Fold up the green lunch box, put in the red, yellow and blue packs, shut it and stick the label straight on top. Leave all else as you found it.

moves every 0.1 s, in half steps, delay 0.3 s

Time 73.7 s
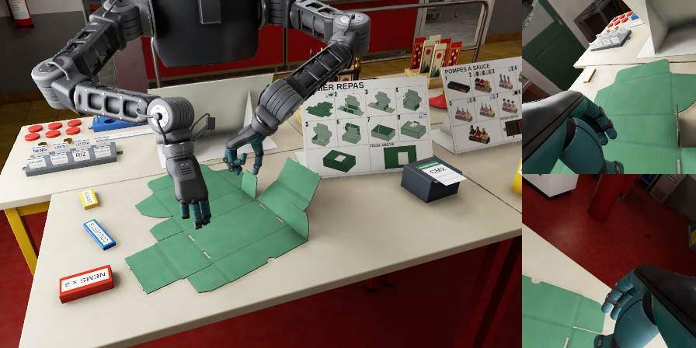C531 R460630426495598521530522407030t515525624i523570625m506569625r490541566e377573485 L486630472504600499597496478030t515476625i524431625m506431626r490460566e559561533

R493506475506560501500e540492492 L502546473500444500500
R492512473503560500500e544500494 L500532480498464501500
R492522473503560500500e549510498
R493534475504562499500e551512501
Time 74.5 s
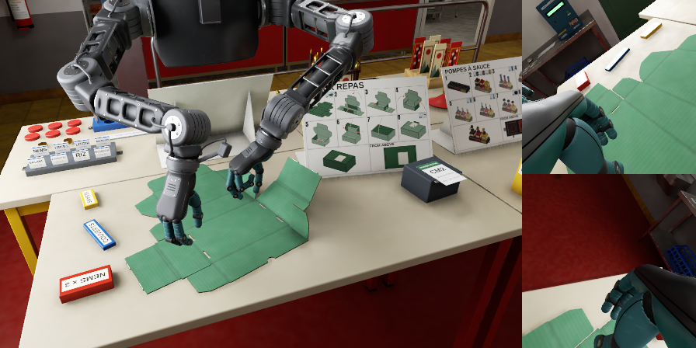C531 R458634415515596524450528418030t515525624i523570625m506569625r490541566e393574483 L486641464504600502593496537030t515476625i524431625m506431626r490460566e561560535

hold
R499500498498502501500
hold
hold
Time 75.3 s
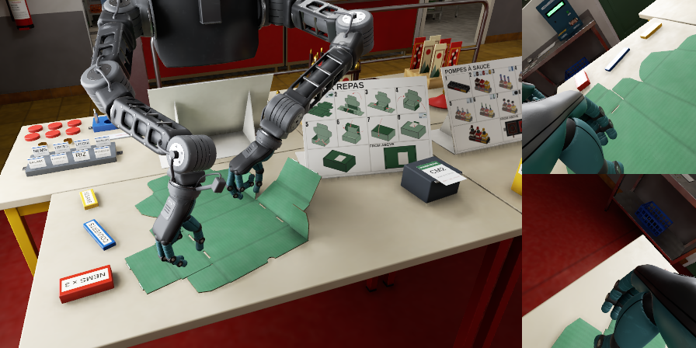C531 R457643410525595518423531443030t515525624i523570625m506569625r490541566e404577484 L486641464504600502593496537030t515476625i524431625m506431626r490460566e561560535

R505582496 L500572497499500498500
R504566499 L500570497
R502550499 L499556498
R500540500 L500540497
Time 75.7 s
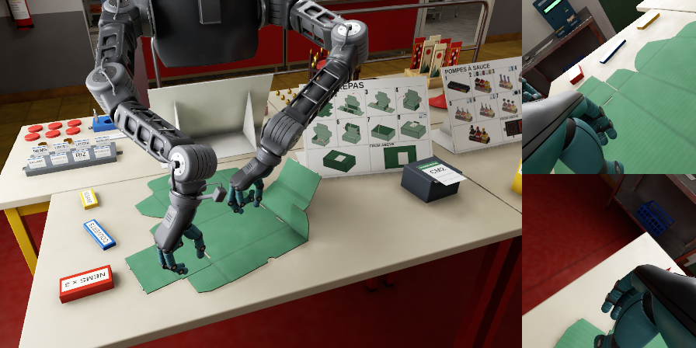C531 R457651409524595518423531443030t515525624i523570625m506569625r490541566e408579485 L486653463504600502593496537030t515476625i524431625m506431626r490460566e558568534

R509524506 L500530500
R516510511 L503532500m500499500
R520502513 L507532502i500496501m500497501
R518502514 Lm500496501
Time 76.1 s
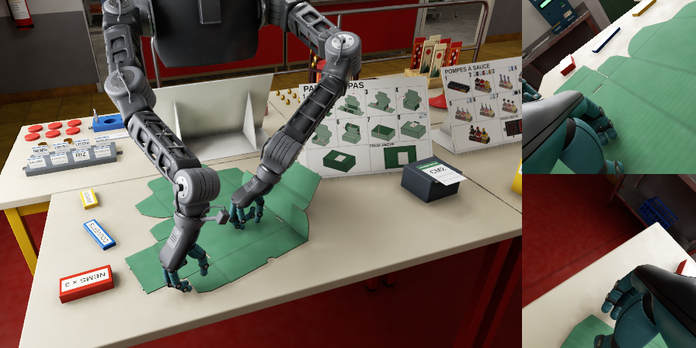C531 R457662410524595519424531443030t515525624i523570625m506569625r490541566e417582488 L486664463504600501593496537029t515476625i524432625m506432625r490460566e554575534

R514502512 Li500494502
Lt499498500i499493503m500495502
Rm501495499 Lt498497500i499492503m500495502
Ri501498500 Li499491502m500494502
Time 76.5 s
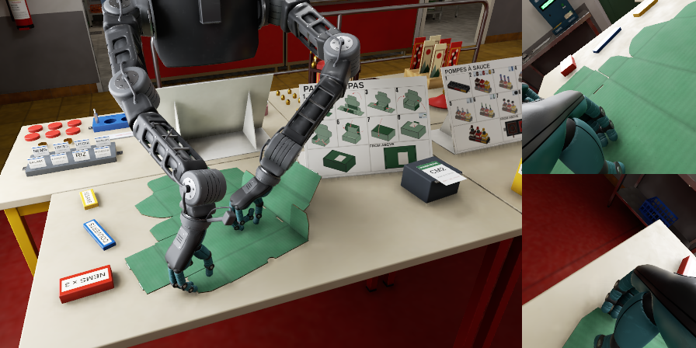C531 R460663411524595518423530443031t515525624i523570625m506572626r490541566e418582489 L485665462504600501593496537028t516477625i524435624m506434624r490460566e553575533

Rm501494499 Lt498496499i500489502
R509502508m500493499 L508534507t497495499i500488502m500494502
R509496508i500498500 L505538506i500488502
R509486508504500495500i500497500m499492498 L504538505i500487503m500494503
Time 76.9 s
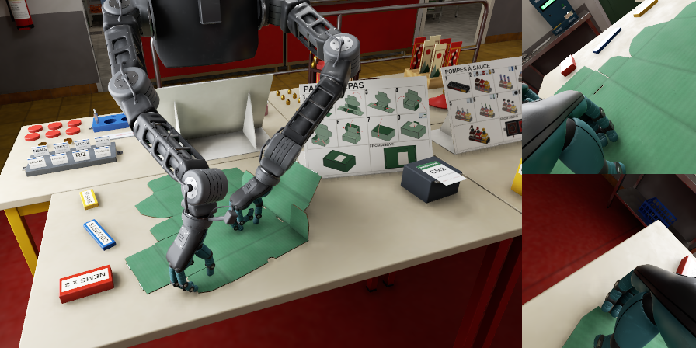C531 R461663411524596517423529443032t515525624i524571625m507573626r490541566e418583489 L485665462503600501593496536029t516478625i524436624m506433624r490460566e553575533

R508476507505500494500m499490498 Lt496495499
R510468510506500491500i499495500m499489497 Lt496494499i500486503m500493503
R514466512507498492500m499489497 Li500484503
R517468515505498494500i499495499m500488496 L508538507t496493499i500483503m500492503
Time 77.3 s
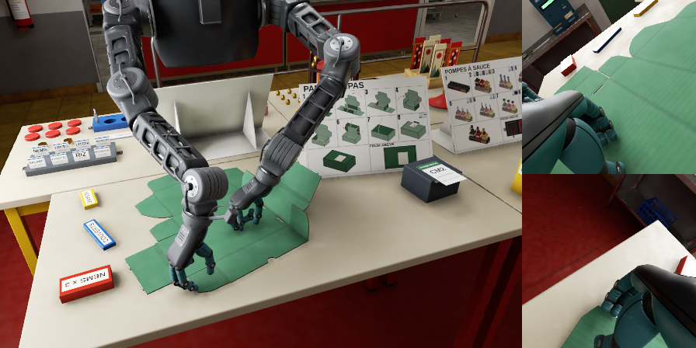C531 R461662411524595518423530444033t515525624i524572626m507574627r490541566e416583489 L485665462504600501593496537029t517478624i523435624m506432624r490460566e553575533

R521470517505500494500m500488496e484488492 L509538508i500482503m500491503
R521474521505500494500m500487496 Lt495492499i500482503m500491504
R523478520505498494500 Li500481503
R515494516 Lt495493499i500481503
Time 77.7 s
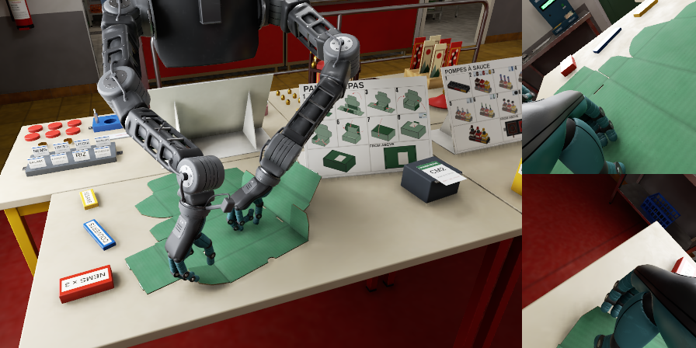C531 R462655412528594520424534444032t515525624i524570626m506573626r490541566e412581487 L485665462503600501593496536029t516478624i523435624m506432624r490460566e553576533

R501514504500500500500 L506540508i500480503m501491504
R488530494498500504500i500498499m500505501
R484536492498498504500i500497499m500508502 L506540508t499498500i500480503
R484532492498498504500m500508502 Lt500501500i500479503
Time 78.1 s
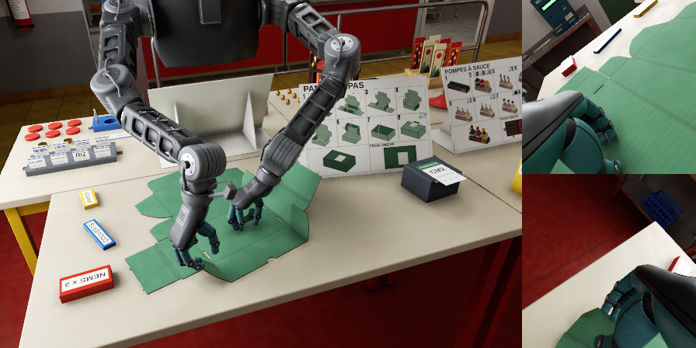C531 R465650414530593522425537445026t515525624i523569625m506562623r490541566e409580486 L485665462503600501593497536025t513473624i523434624m506431625r490460566e553576534

R483524491m500504502 Lt501502500m500491504
R483522491498500504500i500497500m500502501 Lt502503501
R485532494498500504500i500499500 Lt503504501i500479502
R492536499498500504500i500502501 Li500479502
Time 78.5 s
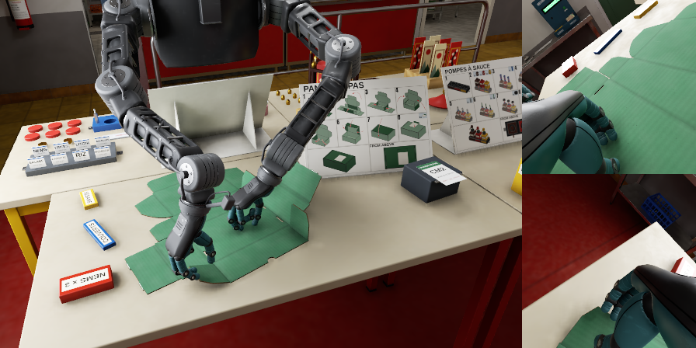C531 R462655412527594520424534444029t515525624i524569625m506567624r490541566e411581487 L486665462502600500593498536023t512470624i524433625m507431625r490460566e554576534

R501530504 Lt502503500i500478502
R508516507 Lt502503500
R513508513 Lt502503500
R513502513 Lt501502500i500477501
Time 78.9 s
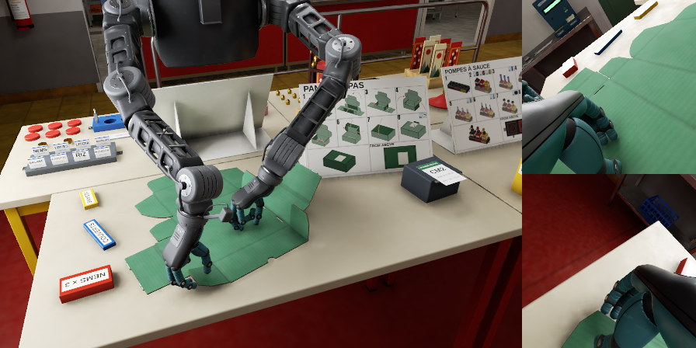C531 R459661410525595519424532444029t515525624i524567625m506569625r490541566e416582488 L486665462501600500593498536027t514473624i524433625m507430625r490460566e554576534

Lt499500500
Lt499499500i500476501
Ri500501500
Lm499493503
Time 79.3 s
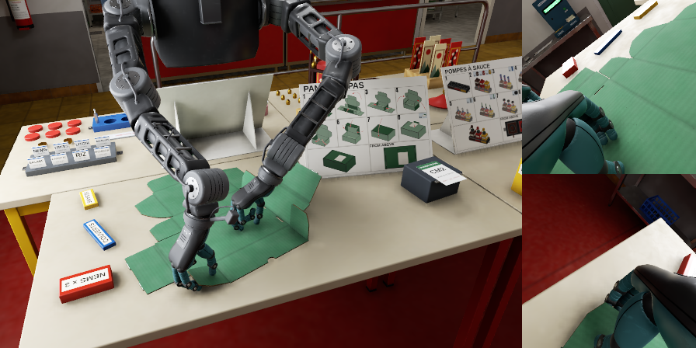C531 R462663412525595518423531444029t515525624i523569626m506569625r490541566e418583489 L486665462501600500593499536030t516476624i524433625m507430625r490460566e554576534

R497500502i501501500
R497486502502500496500
R498468504505500494500 Li501478502
R503450508511500484500 Lt499500500i501479502
R515440513516500478500i499500500 Li502479502
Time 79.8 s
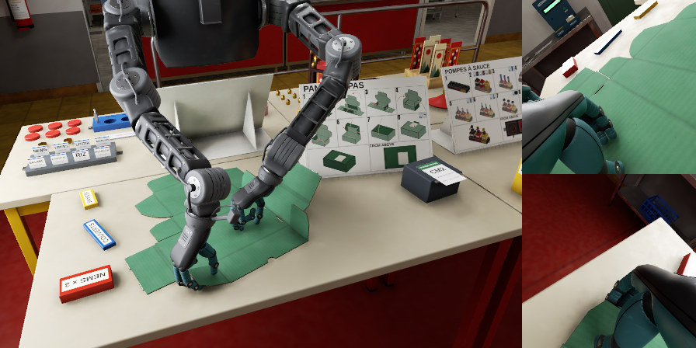C531 R463663413525595519424531444030t515525624i524569626m506569625r490541566e418583489 L486665462502600500593498536031t516476624i523430625m507430625r490460566e554576534

R527444525517500477500 Lm499494503
R541456534514500482500i499499500e487488493
R553474543512500489500 Lm499494503
R557490545 Li501479501m499495503
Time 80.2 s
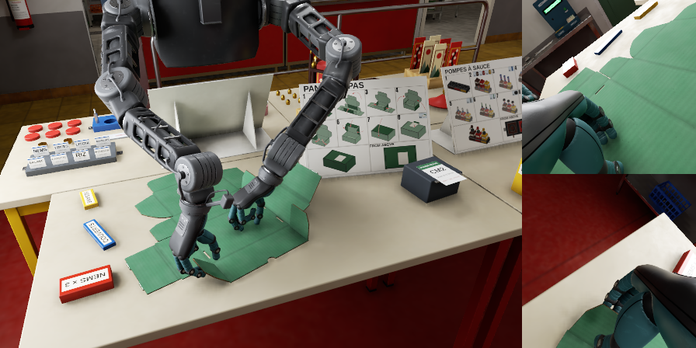C531 R465653415536590526428544447031t515525624i524570626m506570626r490541566e410582487 L486665462501600500593499536030t515476624i524431626m506430626r490460566e554576534

R558510546
R552526546498500501500i500498499m500498499
R546540540495500506500i500499499
R538550534493500510500
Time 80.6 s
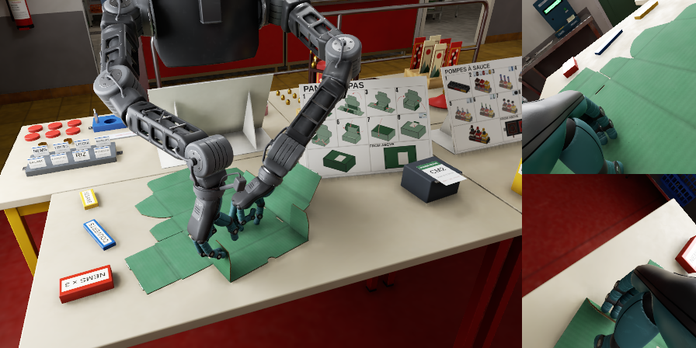C531 R477648423542585531431552450031t515525624i523570626m506570626r490541566e410580486 L486665462501600500593499536030t515476624i524431625m506430626r490460566e554576534

R529552525493500510500i500501500
R518548517493500508500m500501501 Lt501500500
R504536509i501501501 Lm500495502
Lm500496502
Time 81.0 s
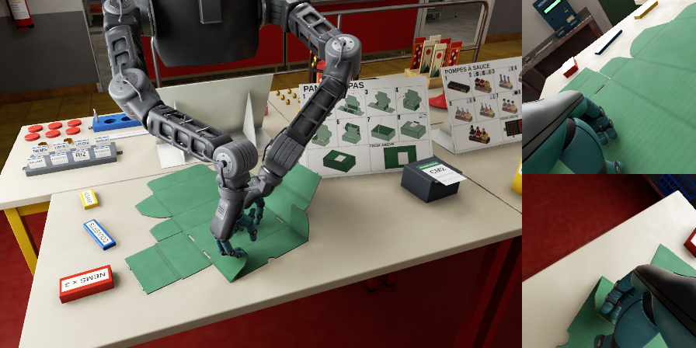C531 R486656430538588528429547448029t515525624i523569625m506568625r490541566e417583490 L486665462501600500593499536030t515476624i524431625m506430626r490460566e554576534

R490488500502500499500
R481458495503500498500i501505502 Li500478502
R460438478502500499500i501504501
R445438464500500503500e452472474
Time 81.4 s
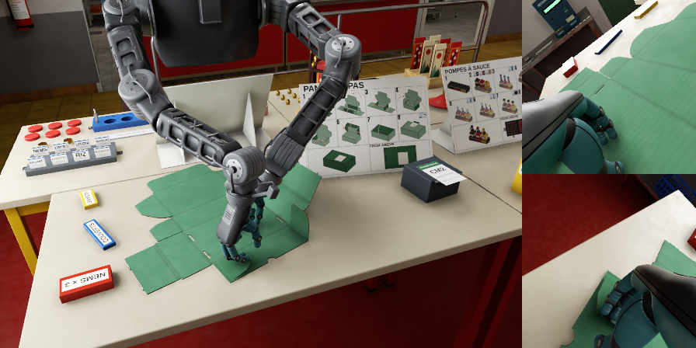C531 R487660430535590525428544447027t515525624i523566624m506567625r490541566e422585492 L486665462502600500593498536030t515476624i524431625m506430625r490460566e554576534

R429456453494500509500i500500499
R422470447491500512500i499498499
R416474446491500512500 Lm500497502
R412470451494500509500
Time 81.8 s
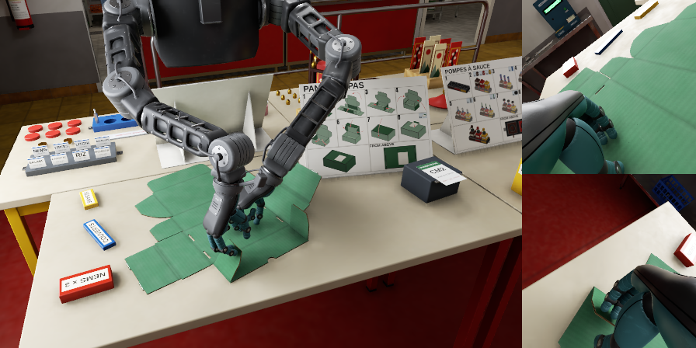C531 R480649425535590525427543447031t515525624i525571626m506569626r490541566e415582488 L486665462501600500593499536030t515476624i524431625m506430625r490460566e554576534

R407480470496500508500
R400498494 Lt499500500i499478501
R394516516498500504500e391512502 Lm500498502
R391522525e387510510
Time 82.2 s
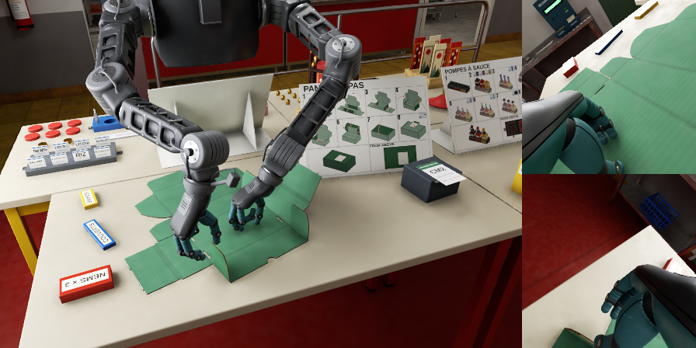C531 R463643414528594521425535445030t515525624i524569625m506569626r490541566e407578485 L486665462501600500593499536030t516476624i524431625m506430626r490460566e554576534

R392526530500500503500e392510520
R393528528e401510525
R402538520500500503500e418508525
R416548511
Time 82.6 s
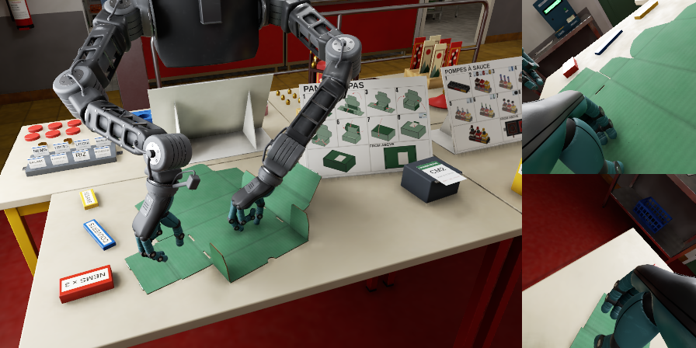C531 R442646417526595519424532444030t515525624i524569625m506569626r490541566e386580485 L486665462501600500593499536030t515476624i523430625m506430626r490460566e554576534

R444554502 Lm501498502
R473554498
R492550499 Li500479502
R500542503
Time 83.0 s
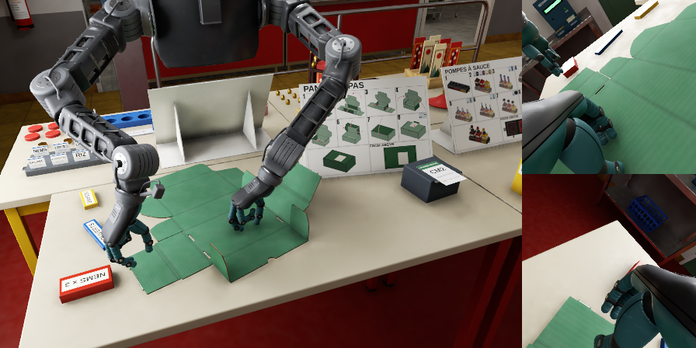C531 R424654420525595518423531444030t515525624i523569625m506569626r490541566e370582490 L486665462501600500593499536030t515476624i523430625m506430625r490460566e554576534

R504526509
R514512515 Li500479501
R519504518 Lm500498501
R519504518
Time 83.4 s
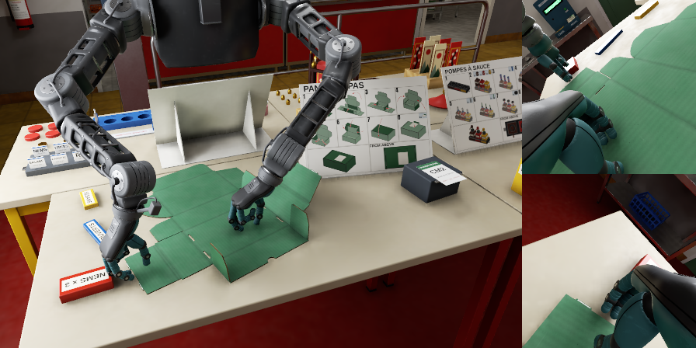C531 R423663419525595519423531444030t515525624i523569625m506569626r490541566e370585491 L486664462501600500593499536030t515476624i524430626m507430626r490460566e554576534

R516506518m500497499
Rm500495499
Rm500492498 Lt501499500
Ri500495500m500491498
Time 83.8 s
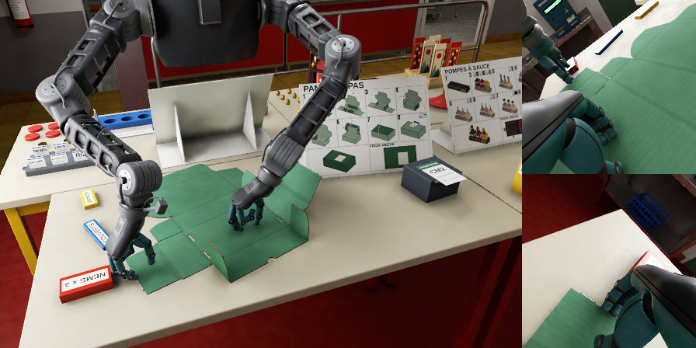C531 R425663421524595517423530444034t515525624i524572626m506574626r490541566e371586491 L486665462501600500593499536030t515476624i524431625m507432625r490460566e554577534

Rm500490498 Lm500496501
R511504512i500494500m499489498 Li501478501
R513498510i500494499m499488497 L503540510m499496501
R513488510504498495500m499487497 L500540510
R513476510506498491500i500493498m499486496 Li501478502
R515470513506498491500i499492498m499485496 Lm500496502
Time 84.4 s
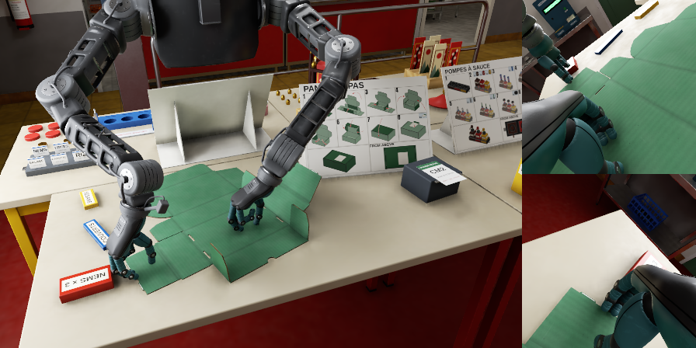C531 R425662421524596517422529444034t515525624i524572626m507575626r490541566e371586491 L486665462501600501593498536030t515476624i524431625m507431625r490460566e554576534

R519470515507498492500i499492498m500484495 Lt501496500i500493502m500499501
R525472519507498492500i499492498m500484495e496486495 L504540512t501491499i499499501m500502500r500500498
R527474522507498492500m500483495 L505540514t501489498i499502500m500504499r500500497
R528478524507498492500i499493499 L508540514t501490498m500502499
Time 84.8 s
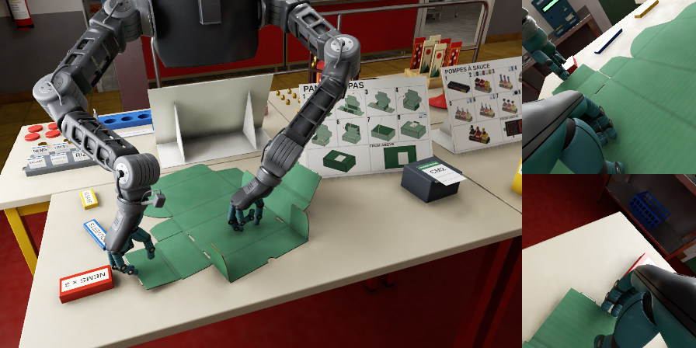C531 R425658421526595519423532444033t515525624i524571626m506574626r490541566e370585491 L485665461502600501593498536030t515477624i524432625m506431625r490460566e553576534

R529484525507498492500 Lt501491499i500499501m501500500r500500497
R531488527506498491500m500488496 Lt501492499r500500497
R531492527i500499500m500495499 Li500498501m500498501
R521498521m500508503 Lt500493499r500499499
